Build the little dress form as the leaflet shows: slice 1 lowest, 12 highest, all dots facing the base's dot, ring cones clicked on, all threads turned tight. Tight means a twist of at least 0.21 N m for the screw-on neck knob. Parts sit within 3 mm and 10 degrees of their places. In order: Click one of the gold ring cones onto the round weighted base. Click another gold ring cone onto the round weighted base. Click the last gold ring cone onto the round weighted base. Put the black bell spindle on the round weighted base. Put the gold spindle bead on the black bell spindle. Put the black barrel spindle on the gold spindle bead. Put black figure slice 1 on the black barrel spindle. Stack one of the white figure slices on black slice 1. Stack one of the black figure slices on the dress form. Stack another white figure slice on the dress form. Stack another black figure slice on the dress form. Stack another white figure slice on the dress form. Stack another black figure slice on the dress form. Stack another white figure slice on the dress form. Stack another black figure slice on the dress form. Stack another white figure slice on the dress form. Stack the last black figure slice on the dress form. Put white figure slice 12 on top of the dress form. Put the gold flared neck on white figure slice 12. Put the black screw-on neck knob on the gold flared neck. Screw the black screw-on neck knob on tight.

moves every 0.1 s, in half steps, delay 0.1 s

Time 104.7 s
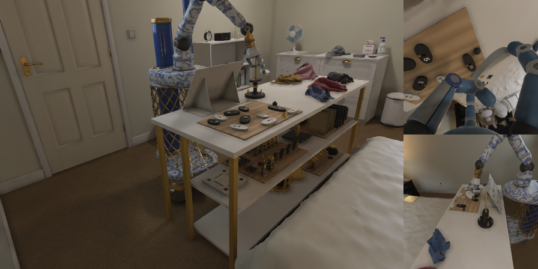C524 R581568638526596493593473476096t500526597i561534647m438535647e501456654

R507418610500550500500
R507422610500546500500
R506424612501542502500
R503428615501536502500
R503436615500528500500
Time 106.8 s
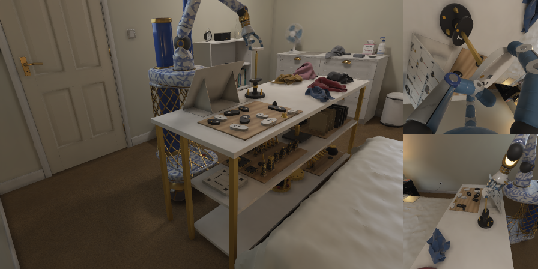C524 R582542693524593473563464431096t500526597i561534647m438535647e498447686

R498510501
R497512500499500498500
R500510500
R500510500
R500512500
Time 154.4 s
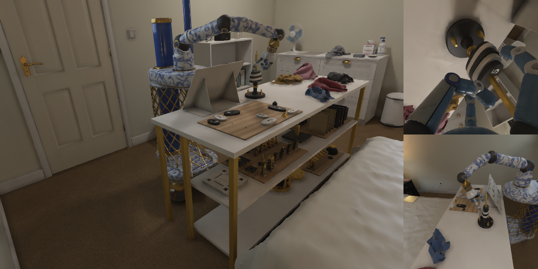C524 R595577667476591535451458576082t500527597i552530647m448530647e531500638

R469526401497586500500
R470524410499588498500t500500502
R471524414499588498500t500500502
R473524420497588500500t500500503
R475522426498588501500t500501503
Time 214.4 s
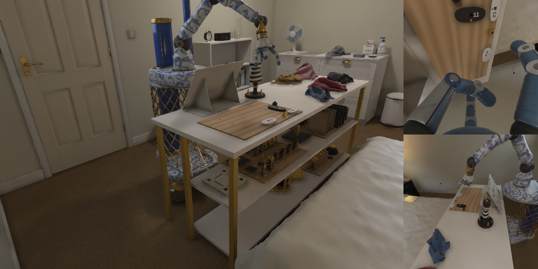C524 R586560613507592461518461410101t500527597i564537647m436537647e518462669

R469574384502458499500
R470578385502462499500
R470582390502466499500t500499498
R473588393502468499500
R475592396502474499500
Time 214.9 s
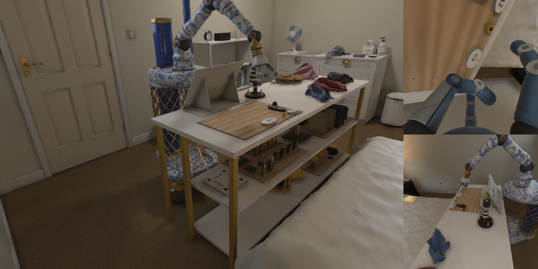C524 R579579584518593468550463421102t500527599i565537647m436537647e516472644

R477596402502480499500t500499499
R480598416500488497500
R483596430500494497500
R490580453
R496562471t500501501
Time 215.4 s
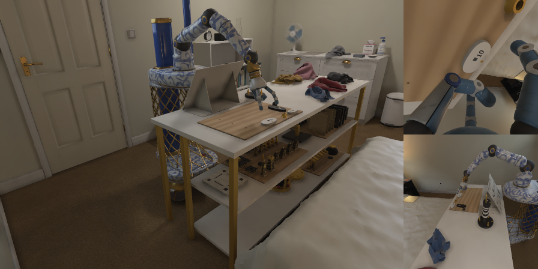C524 R574603561523594473562465430101t500526596i565537647m436537647e512495622

R499534488499500498500
Rt500501501
Rt500501501
Rt500501502
Rt500500501
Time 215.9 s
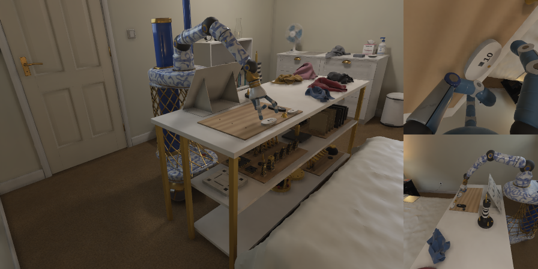C524 R573611557523593473562464430101t500527598i565537647m436537647e512502619

Rt500499498
R501508502t500499498
R503524500t500499498
R504536499
R503538500
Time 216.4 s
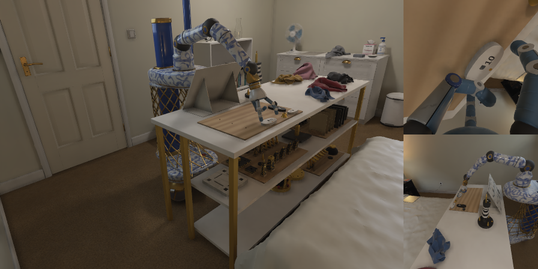C524 R573614557523593473562464430101t500526597i565537647m436537647e512504619

R501528502
R501514502
Rt500500501
R500500500
Rt500501501
Rt500501502i494497501m504498500
hold
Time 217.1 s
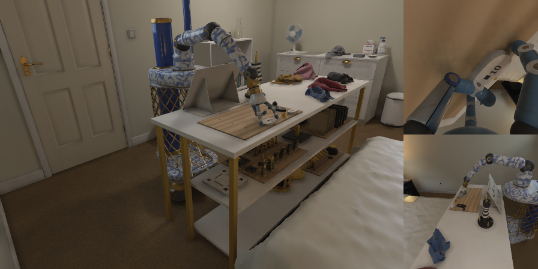C524 R574620558523593473562464430101t500527597i565537647m436537647e514509618

Ri495497500m504498500
Rt500499498i496498500m504498500
Ri496498500m504498500
Rt500499498i497498500m504498500
Ri497498499m504498499
Ri496498499m503498499
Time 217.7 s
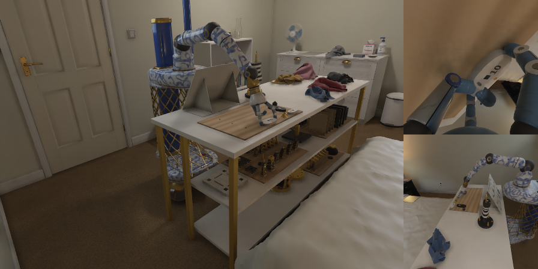C524 R574619558523593473562464430090t500526597i557533647m442533647e514509618

Ri495499499m504498499
Ri493499500m506497500
Rt500500501i492499501m509497501
Ri490499501m511497501
Rt500501501i489500502m513498501
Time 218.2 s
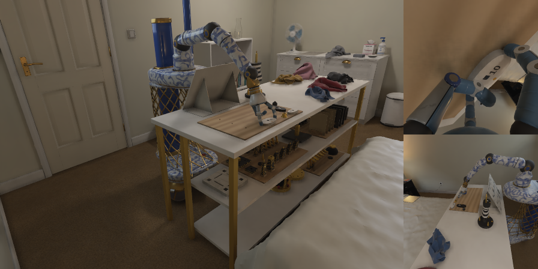C524 R574620558523593473562464430088t500526597i556532646m443531646e514509618

R498486501
R500466503
R502438516500496500500
R507414537500484500500
R513396558500468500500e462410513
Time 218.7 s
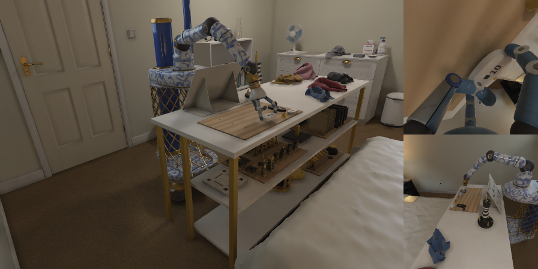C524 R574611560524593473563464432089t500527598i557533647m444531646e513503619

R520390570500452500500e446416508
R525392574501438502500t500499499i498498500m502501501e440432503
R527398577503430500500i496497500m503502501
R527404580503424500500i495496500m504503502
R526410583503418500500i493497500m507502502
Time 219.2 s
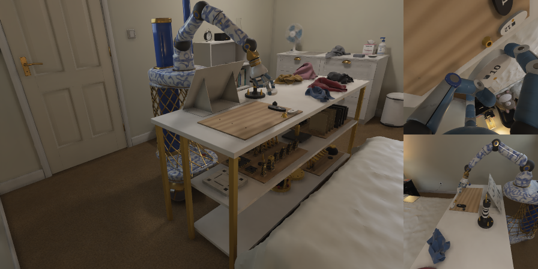C524 R580584579534593488588464470089t500526597i557531646m443533646e501483622

R525420584503414500500i491498500m509500501
R523426585503412500500t500501501i490500501m511497501
R518432588503410500500
R516440592503408500500
R512446593503408500500
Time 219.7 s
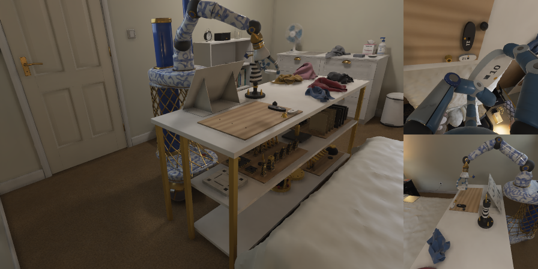C524 R586565602532594515585465539089t500527598i556531646m443534647e493480620

R512452596503406500500
R510454600503406500500
R510458604503408500500e544520509
R508458608503410500500
R507458610503414500500
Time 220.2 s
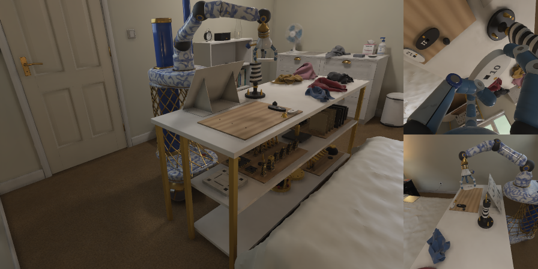C524 R588553628510593534529464589089t500527598i556531646m443534647e500483621

R506458615501416502500
R508458618501418502500
R510460624501422502500
R513462628501428502500
R517470627501436502500
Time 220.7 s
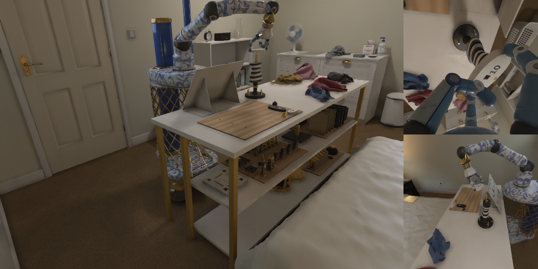C524 R589542658484593533463464585089t500527598i556531646m443534647e515483632

R524482619501446502500
R525498591500462500500
R521514554500482500500e537524533
R512520523
R505512506502500499500
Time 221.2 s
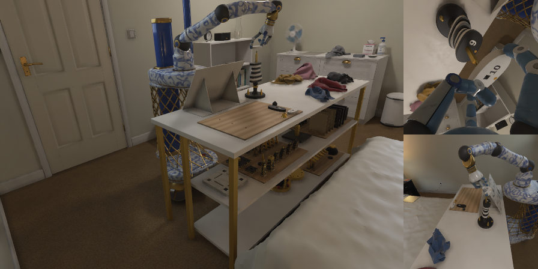C524 R594541681473593525436463568089t500527598i556531646m443534647e530487647

hold
hold
hold
R502502499500502500500
R500506497502504499500
R500510497502506499500
